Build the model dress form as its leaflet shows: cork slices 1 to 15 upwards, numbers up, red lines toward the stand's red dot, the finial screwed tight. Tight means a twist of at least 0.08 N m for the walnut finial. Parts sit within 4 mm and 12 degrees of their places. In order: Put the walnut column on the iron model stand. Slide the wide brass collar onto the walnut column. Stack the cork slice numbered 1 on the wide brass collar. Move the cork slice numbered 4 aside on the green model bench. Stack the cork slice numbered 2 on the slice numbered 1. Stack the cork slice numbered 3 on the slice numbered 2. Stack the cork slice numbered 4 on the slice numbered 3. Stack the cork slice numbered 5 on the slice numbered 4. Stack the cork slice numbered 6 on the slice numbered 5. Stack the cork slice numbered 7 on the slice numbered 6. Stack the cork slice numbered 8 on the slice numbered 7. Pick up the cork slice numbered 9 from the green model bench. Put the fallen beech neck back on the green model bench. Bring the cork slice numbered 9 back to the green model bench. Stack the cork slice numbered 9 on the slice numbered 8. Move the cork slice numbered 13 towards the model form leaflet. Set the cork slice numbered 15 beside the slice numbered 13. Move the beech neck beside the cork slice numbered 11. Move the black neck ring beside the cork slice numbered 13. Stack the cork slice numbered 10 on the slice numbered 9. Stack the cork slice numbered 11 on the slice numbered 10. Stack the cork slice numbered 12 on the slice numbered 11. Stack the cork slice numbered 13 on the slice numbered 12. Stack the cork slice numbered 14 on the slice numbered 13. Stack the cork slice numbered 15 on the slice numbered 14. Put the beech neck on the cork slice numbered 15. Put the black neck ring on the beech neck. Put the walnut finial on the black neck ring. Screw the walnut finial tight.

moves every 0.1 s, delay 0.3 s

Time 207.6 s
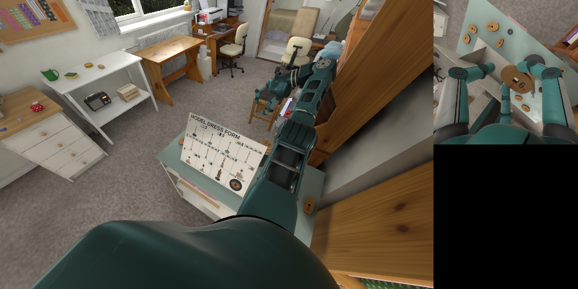C552 R553604387466592519580539454048t500469651i528516652m471517652e552577314 E532552

hold
R507500489
R515501479
R520503474
R519503476
R514503481
R509502487
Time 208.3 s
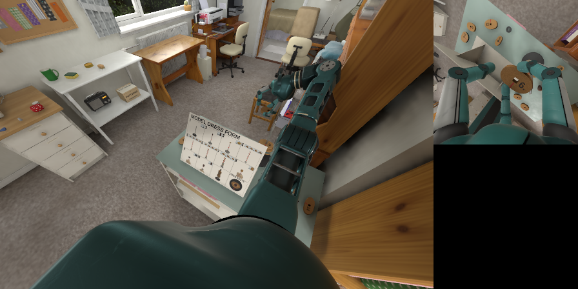C552 R556605382466592519580538454048t500469651i528516652m471517652e555581312 E532552

R504501493
R502501497
R501503499
R500505500
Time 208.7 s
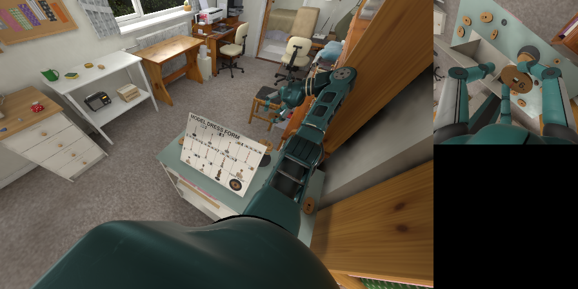C552 R562606374466592519580539454048t500469651i528516652m471517652e558587308 E532552

R500507500
R500508500
R500510500
R500512500
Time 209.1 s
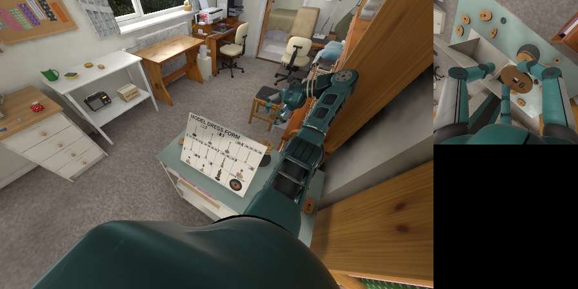C552 R562607374466592519580539454048t500469651i528516652m471517652e559587308 E532552

R500515500
R500517500
R500524500
R500530500
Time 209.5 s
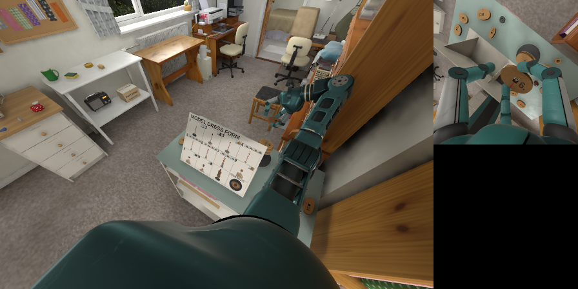C552 R562611374466592519580539454048t500469651i528516652m471517652e558590307 E532552

R500530500
R500526500
R499523500497500496500
R498520501495500491500
